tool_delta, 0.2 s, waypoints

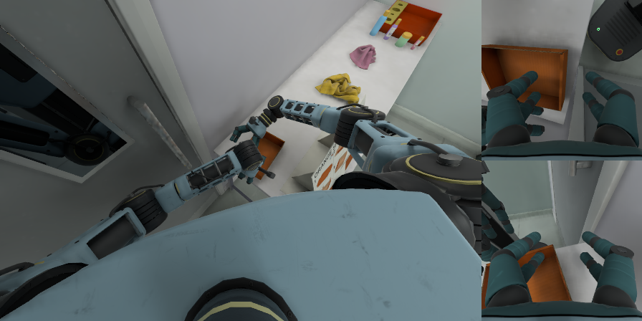R -5 608 341, -71 48 -52, -60 0 80, 59, tips 19 -38 131, 19 37 131, -19 38 131, -19 -37 131. L 50 620 235, 13 97 18, -53 23 -82, 69, tips 18 42 131, 19 -43 131, -19 -43 131, -19 43 131. Base. Head -17 66. Camera 717, 0 91 40, 100 0 0

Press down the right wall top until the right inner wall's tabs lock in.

R503502490502498499522t500484500i500517500m500516500r500483500 L503503498502497499521t500516500i500485500m500484500r500515500 B500500500 E501499
